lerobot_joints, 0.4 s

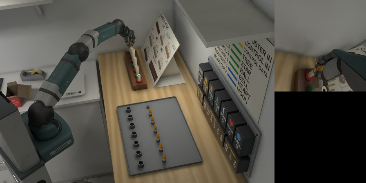R joints -17 61 40 38 0, 816 252 105, 7 2 -100, 95 30 7, 6, tips 15 37 124, 25 59 125, 6 56 124. Torso joints 568. Base. Camera -260 -1078 1131, 49 59 -64, 73 -68 -7
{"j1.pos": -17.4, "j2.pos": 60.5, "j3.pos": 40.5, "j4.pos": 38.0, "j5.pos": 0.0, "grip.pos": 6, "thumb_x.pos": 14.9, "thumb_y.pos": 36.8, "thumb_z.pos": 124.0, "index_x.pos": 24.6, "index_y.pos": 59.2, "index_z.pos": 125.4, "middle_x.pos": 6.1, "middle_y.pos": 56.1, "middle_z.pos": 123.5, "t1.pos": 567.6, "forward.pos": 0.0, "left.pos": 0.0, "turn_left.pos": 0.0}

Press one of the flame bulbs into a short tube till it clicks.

{"j1.pos": -17.3, "j2.pos": 60.7, "j3.pos": 41.4, "j4.pos": 36.9, "j5.pos": -0.1, "grip.pos": 0, "thumb_x.pos": 18.2, "thumb_y.pos": 51.0, "thumb_z.pos": 118.4, "index_x.pos": 22.2, "index_y.pos": 47.4, "index_z.pos": 121.4, "middle_x.pos": 5.5, "middle_y.pos": 52.5, "middle_z.pos": 121.9, "t1.pos": 567.6, "forward.pos": -0.1, "left.pos": -0.1, "turn_left.pos": 0.0}
